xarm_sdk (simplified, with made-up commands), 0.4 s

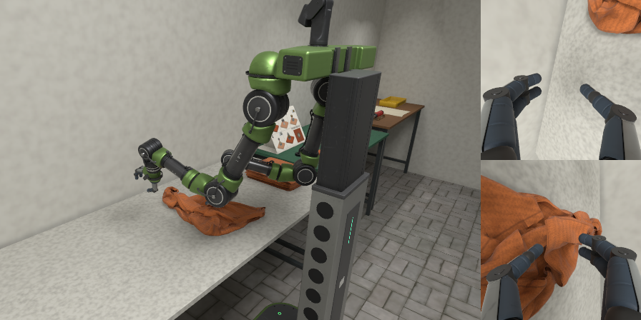R 514 57 900, 68 26 -68, 71 -1 71, 54, tips 0 -36 145, 12 35 146, -12 35 146. L 679 269 991, 73 -15 -66, -68 -13 -72, 59, tips 0 39 145, 12 -38 146, -12 -38 147. Base. Camera -517 1145 1670, 56 -74 -36, -79 -61 3
right.set_servo_cartesian([513.6, 56.6, 900.1, 134.0, -11.0, 100.7])
right.set_gripper_position(366)
right.move_thumb(0.0, -36.3, 145.1)
right.move_index(11.5, 35.1, 146.4)
right.move_middle(-11.5, 35.0, 146.2)
left.set_servo_cartesian([678.6, 269.2, 990.9, -132.7, -11.4, -91.1])
left.set_gripper_position(401)
left.move_thumb(0.0, 38.8, 145.5)
left.move_index(11.5, -37.6, 146.4)
left.move_middle(-11.5, -37.9, 146.7)
base.move(0.0, 0.0, 0.0)

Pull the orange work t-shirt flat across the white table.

right.set_servo_cartesian([525.5, 58.0, 872.8, 134.0, -9.4, 99.3])
right.set_gripper_position(369)
left.set_servo_cartesian([678.6, 269.1, 990.8, -132.8, -11.5, -91.1])
left.set_gripper_position(403)
left.move_thumb(0.0, 39.1, 145.5)
left.move_index(11.5, -37.5, 146.4)
left.move_middle(-11.5, -37.5, 146.7)
base.move(0.2, 0.0, 0.0)
